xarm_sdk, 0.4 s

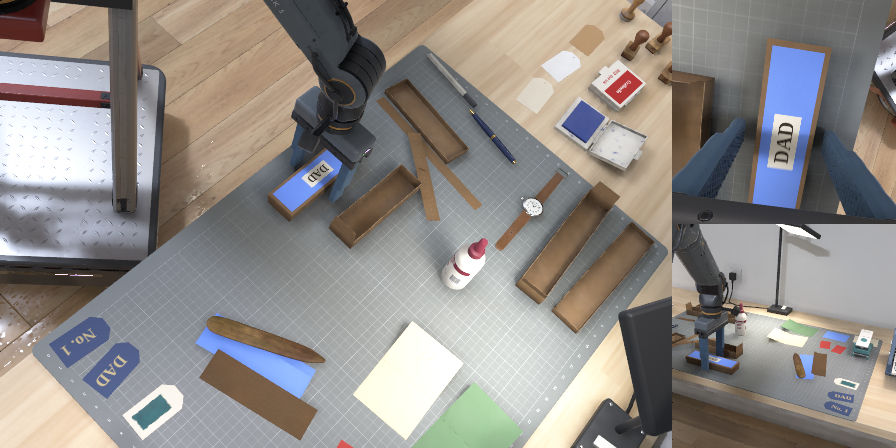R 383 535 24, 0 1 -100, -71 -70 -1, 80. Camera 1054 299 1098, -46 21 -86, 6 98 21
arm.set_servo_cartesian([382.9, 534.8, 23.5, -179.7, 0.3, -45.5])
arm.set_gripper_position(530)

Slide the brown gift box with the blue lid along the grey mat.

arm.set_servo_cartesian([382.3, 534.0, 64.6, -179.6, 0.2, -45.5])
